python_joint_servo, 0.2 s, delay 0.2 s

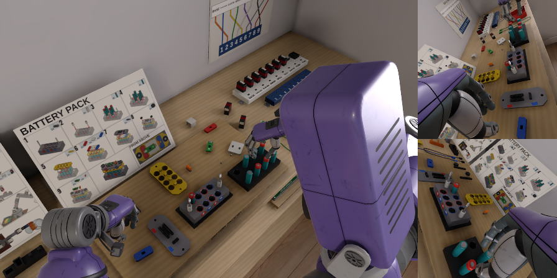R joints 60 75 -23 129 80 -69 10, 433 -240 140, 0 0 -100, 81 58 0, 26, tips 15 26 124, 23 67 125, 6 67 125, -10 40 66. L joints 79 52 -26 108 89 -91 -20, 486 207 184, 0 0 -100, -46 89 0, 19, tips 15 -30 124, 24 -63 125, 6 -64 125, -10 -40 66. Torso joints 410. Base. Camera 108 333 889, 47 -49 -73, -70 -71 3
right.servo_j([1.047, 1.306, -0.401, 2.250, 1.393, -1.209, 0.174])
right.gripper.move(0.026)
right.move_thumb(0.015, 0.026, 0.124)
right.move_index(0.023, 0.067, 0.125)
right.move_middle(0.006, 0.067, 0.125)
right.move_ring(-0.010, 0.040, 0.066)
left.servo_j([1.386, 0.906, -0.453, 1.877, 1.554, -1.590, -0.350])
left.gripper.move(0.019)
left.move_thumb(0.015, -0.030, 0.124)
left.move_index(0.024, -0.063, 0.125)
left.move_middle(0.006, -0.064, 0.125)
left.move_ring(-0.010, -0.040, 0.066)
torso.move(0.410)
base.move(0.000, 0.000, 0.000)

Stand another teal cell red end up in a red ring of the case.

right.servo_j([1.019, 1.317, -0.404, 2.251, 1.380, -1.181, 0.172])
